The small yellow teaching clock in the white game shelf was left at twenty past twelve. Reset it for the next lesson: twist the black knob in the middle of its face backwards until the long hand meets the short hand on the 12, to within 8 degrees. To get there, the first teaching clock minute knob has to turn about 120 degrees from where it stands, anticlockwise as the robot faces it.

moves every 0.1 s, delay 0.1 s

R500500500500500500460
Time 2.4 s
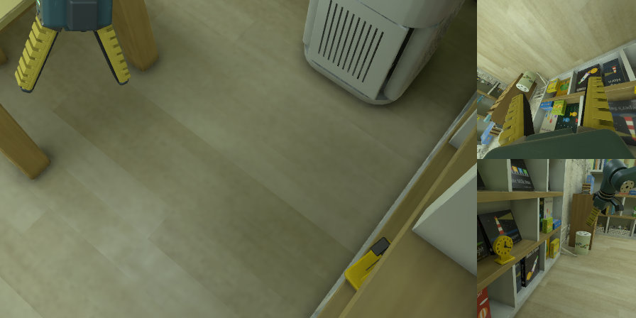C568 R442649337482584449587538532092e392575401

R511498502501501496460
R527494504501503490460
R542491505502504485460
R549489507503505483463
R551489508504506482500
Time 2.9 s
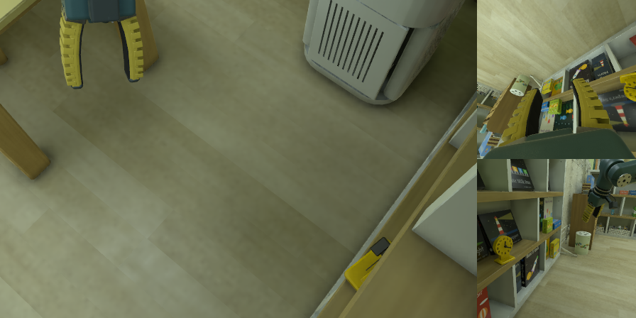C568 R457646339496588452594520528042e395576398

R552489508505506481500
R551489507505505481500
R551488507506505482500
R552488508507506482500
R552488508508506482500
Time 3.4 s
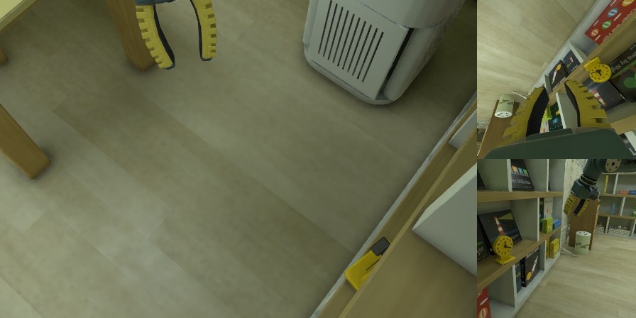C568 R485640343521589460597485517033e405578395

R548489507508505483500
R543490506507505485500
R530493505510515485500
R514497503515530484500
R502500500518541483500
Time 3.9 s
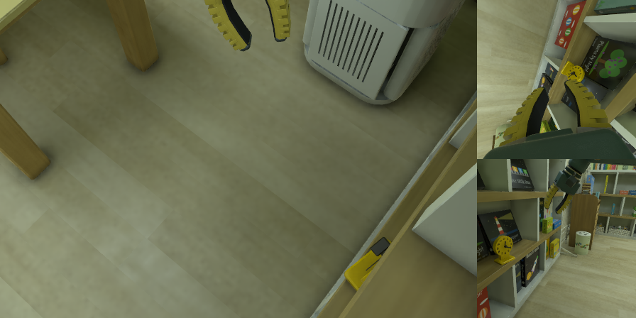C568 R504635346537587467589456486033e413579393

R499500500519545483500
R499500500520545483500
R500500500520545482500
R500500499518541484500
R500500500514534487500
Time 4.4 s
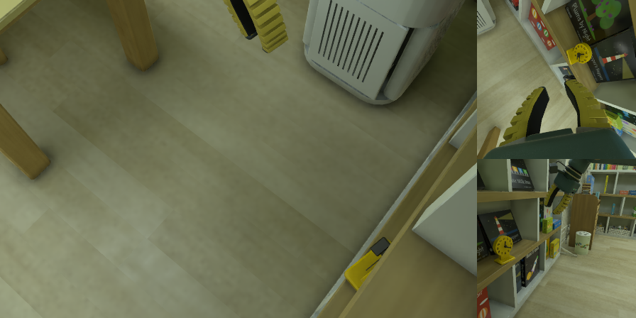C568 R503636346538586467532454417033e413579393

R500500500509522492500
R500500500504509497500
hold
R500500500
R499500500500500500500
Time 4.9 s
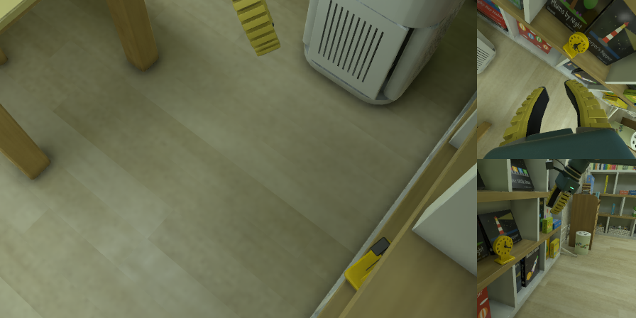C568 R503636346537587467511460409033e413580393

hold
R500500500 B502500500
B511500500
B526500500
B540500500
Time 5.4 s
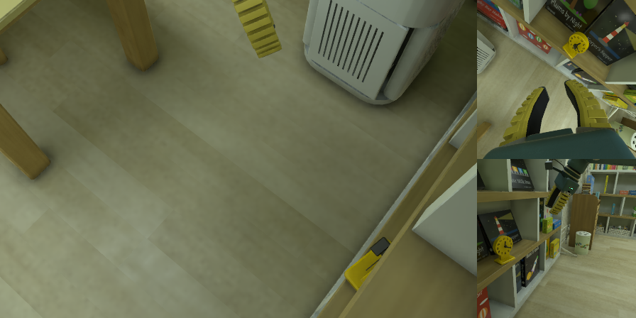C568 R506636343537587467511460409033e416579390

B547500500
B545500500
B534500500
B516500500
hold
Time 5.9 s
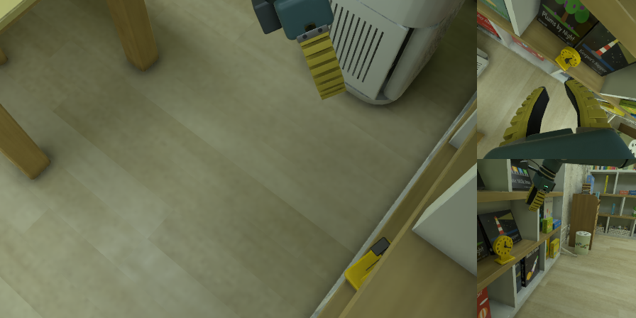C568 R523635330538586467511460409033e432580378

hold
hold
hold
hold
hold
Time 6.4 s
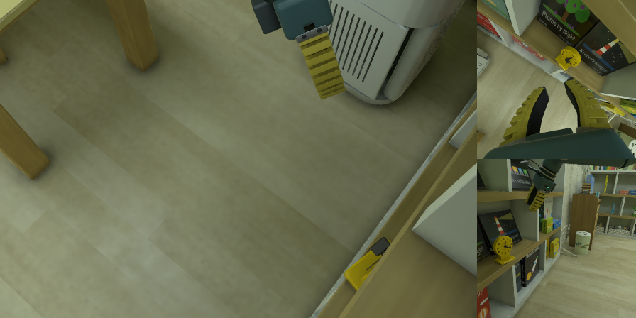C568 R522636331538587467511460409033e431579378

hold
R500501500
R500503500e500503500
R500507500e500507500
R500511500e500512500
R500515500e500516500
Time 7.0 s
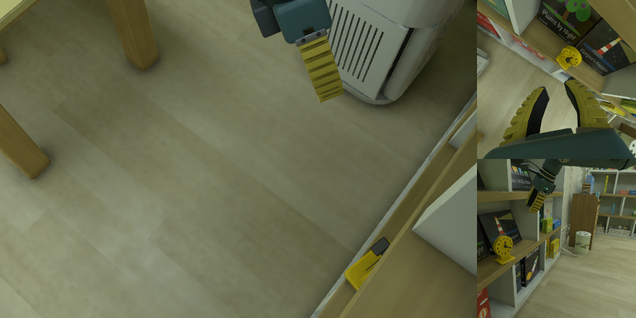C568 R522639331538587467511460409033e431582378

R500519500e500519500
R500522500e500521500
R500526500e500522500
R500526500e500522500
R500523500e500521500
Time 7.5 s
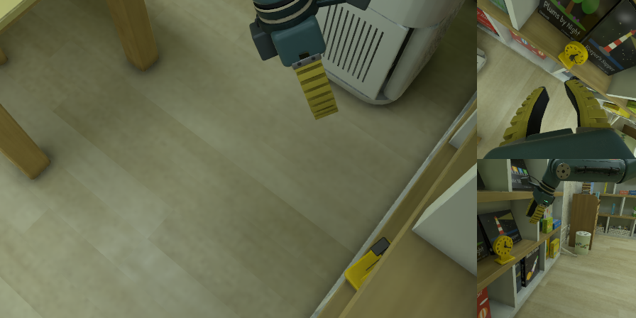C568 R522651331537587467511460409033e431593378

R500520500e500521500
R500520500e500521500
R499521500e500521500
R500522500e500521500
R500521500e500521500
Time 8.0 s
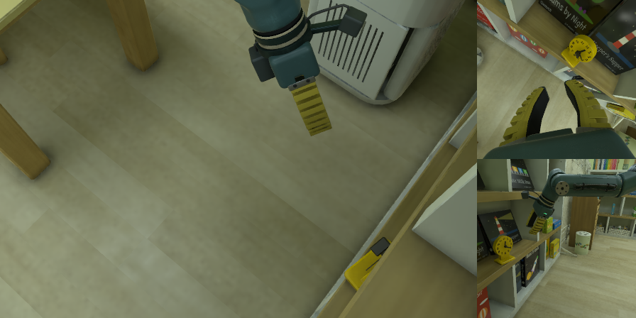C568 R522662331537587467511460409033e431605378

R500521500e500521500
R500520500e500521500
R500520500e500521500
R500521500e500521500
R500521500e500521500
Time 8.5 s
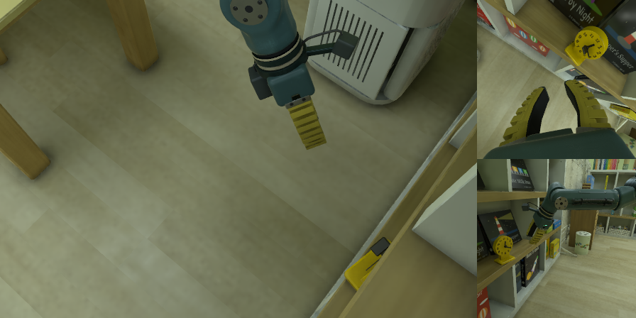C568 R522674331538586467511460409033e431616378

R500520500e500521500
R500520500e500521500
R500520500e500521500
R499521500e500521500
R500522500e500521500
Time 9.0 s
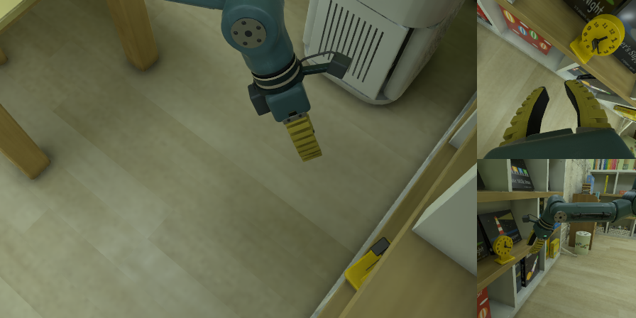C568 R522684331538586467511460409033e431627378

R500522500e500521500
R500521500e500521500
R500520500e500521500
R500521500e500521500
R500521500e500521500
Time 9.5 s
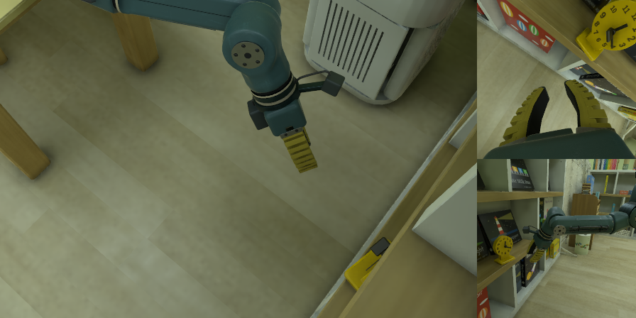C568 R522696331538587467511460409033e431638378

R500520500e500521500
R500520500e500521500
R500520500e500521500
R500519500e500521500
R500516500e500520500
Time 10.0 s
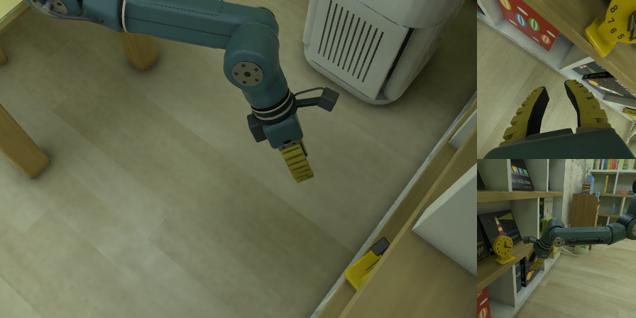C568 R522707331538586467511460409033e431650378

R500513500e500517500
R500508500e500511500
hold
R500501500
hold
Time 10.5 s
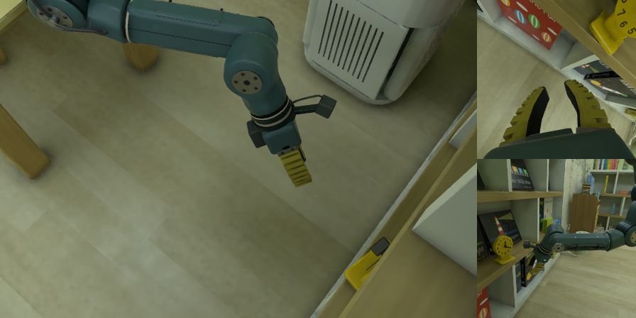C568 R522710331538586467511460409033e431655378

hold
hold
R506495492495501496500
R513489484490502492500
R516486480487502490500
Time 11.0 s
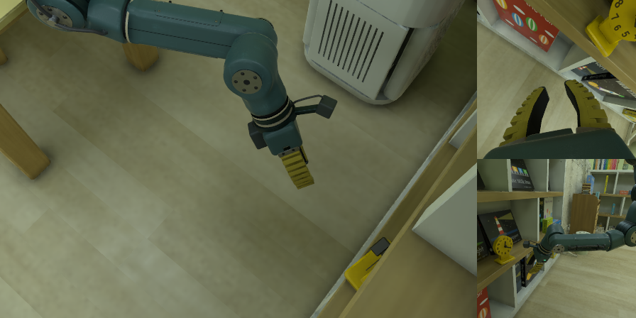C568 R524708327542582460508453412033e431655378

R516486479485502489500
R515487479484502488500
R515487480484502488500
R515488481484502488500
R515489482484502488500
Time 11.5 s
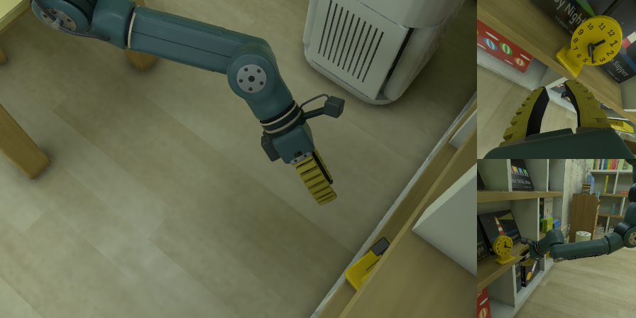C568 R532701317554558439493431428033e433656378

R513490482484502488500
R512491483485502488500
R512492484485502488500
R512493485484502488500
R511495487484502488500
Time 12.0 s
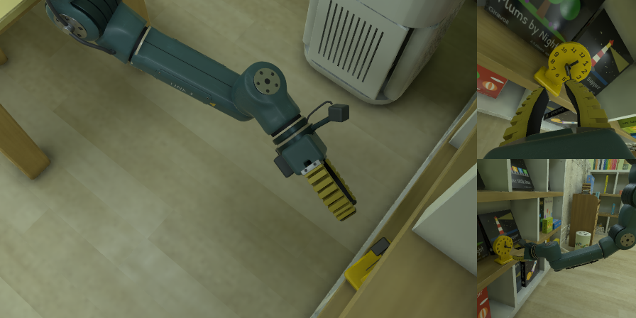C568 R539697308560526424474417451033e439658376

R510496488485501488500
R509497490487500490500
R507497493490500492500
R504498497
R501499500498500498500
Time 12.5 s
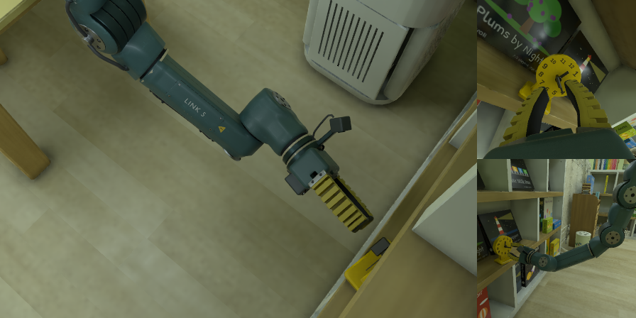C568 R543695303561500420459414469033e448657370

hold
R500500500
R501500499
R504499493
R507499487500500501500
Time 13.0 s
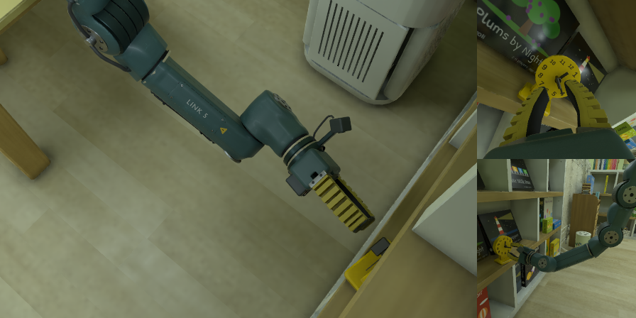C568 R543695302560500420459414469033e449657369

R511499481
R512499480500500501500
R511499484
R508500490
R505501494
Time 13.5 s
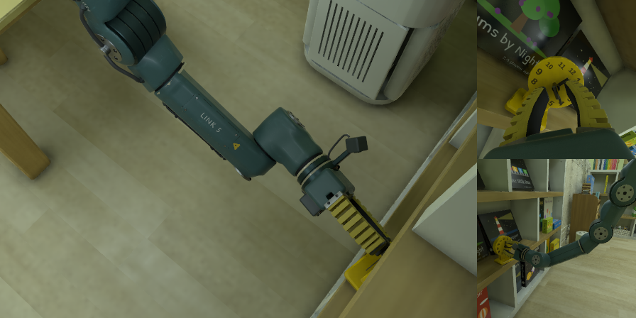C568 R549695293561500420460414470033e456655363

R503501496
hold
hold
R499501500500500500467
hold
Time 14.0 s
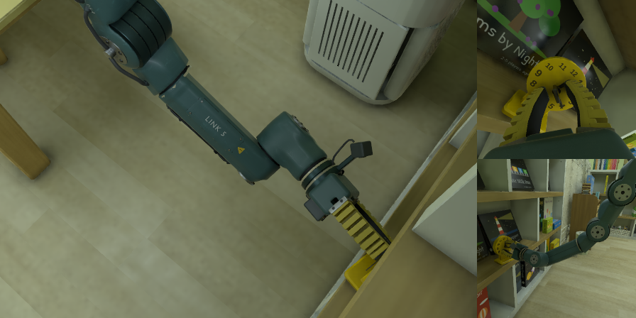C568 R550695292561500420460414469032e458654362

hold
hold
hold
hold
hold
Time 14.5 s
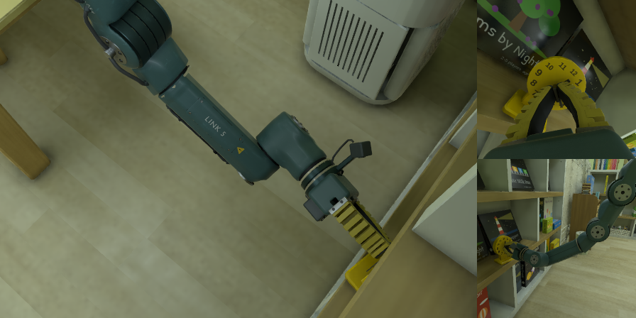C568 R550695292561500420460414470004e458654362

R500500500
hold
hold
R500500500495500507500
R500500500489500514500
R500500500483500522500
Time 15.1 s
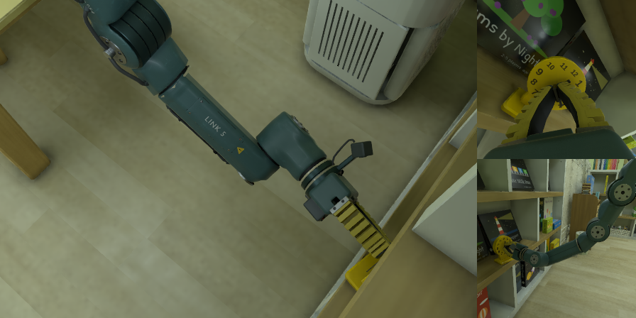C568 R550695292561500420469408476004e458654362

R500500500478500529500
R500500500476500532500
R500500500476500532500
R500500500476500532500
R500500500475500532500
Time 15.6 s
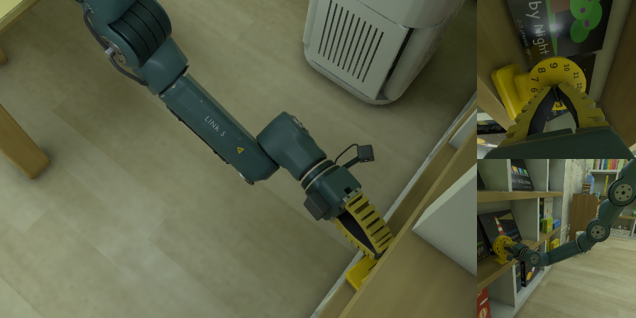C568 R550695292561501420524405518004e457654362

R500500500475500532500
R500500500476500532500
R500500500476500532500
R500500500475500532500
R500500500475500532500
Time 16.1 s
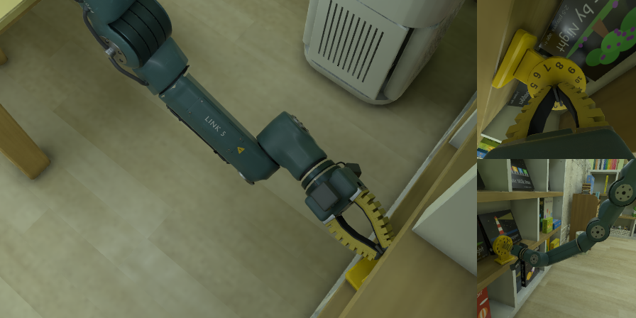C568 R550695292561500420569450552004e458654362

R500500500477500531500
R500500500481500525500
R500500500486500518500
R500500500492500510500
hold
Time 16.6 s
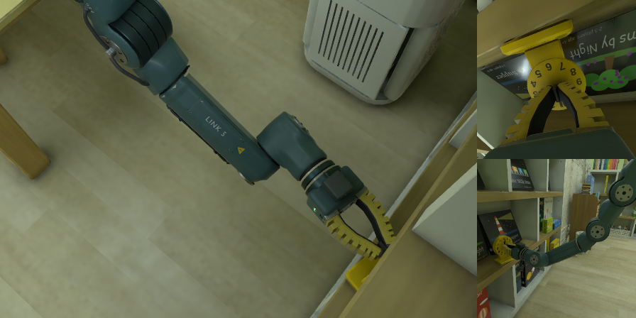C568 R550695292560500420580498560004e458654362

hold
R500500500500500500520
hold
hold
hold
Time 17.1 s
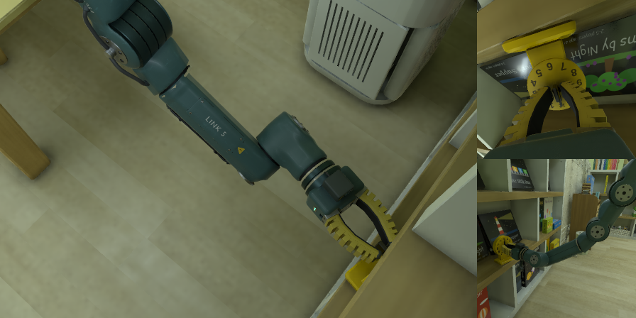C568 R550695292560500420580499560027e458654362

R499500501
R494500507
R488500515
R480501527
R474500535500500500517
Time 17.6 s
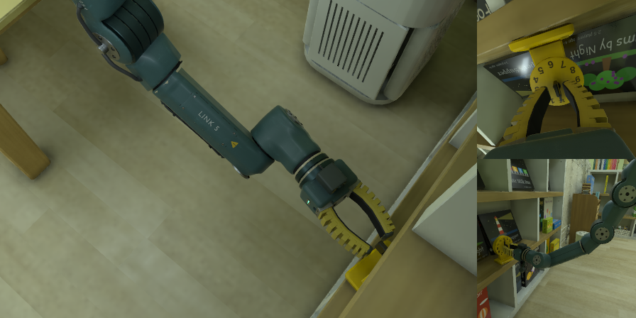C568 R545695298561500420580499561027e451656367

R471501538
R473500535500500499540
R480499526
R488499516
R495500507499500500500
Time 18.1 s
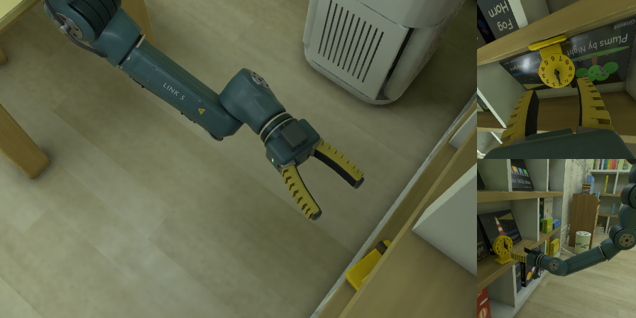C568 R533695314561501420580498561071e436658377

hold
hold
hold
hold
hold
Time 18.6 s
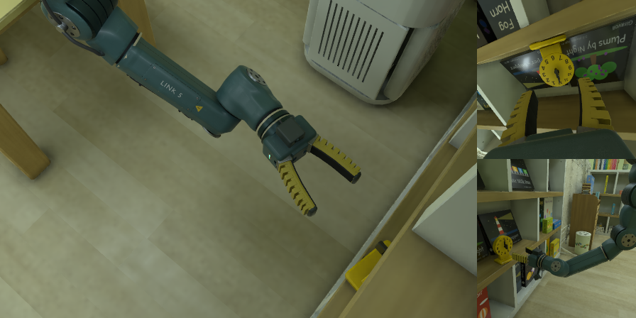C568 R533695314561500420580499561071e436658377

hold
hold
hold
hold
hold
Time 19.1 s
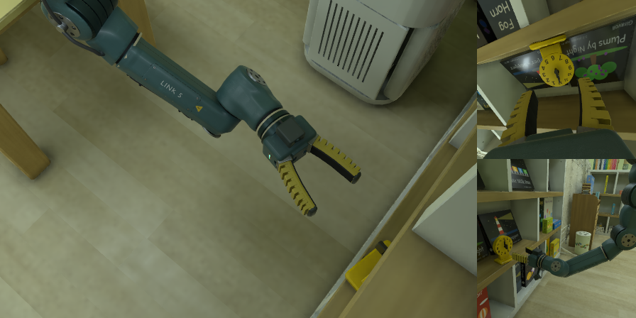C568 R533695314561500420580499561071e436658377

hold
hold
hold
hold
hold
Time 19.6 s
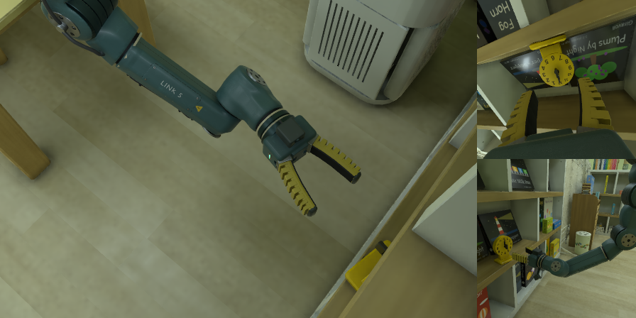C568 R533695314561500420580499561071e436658377

done
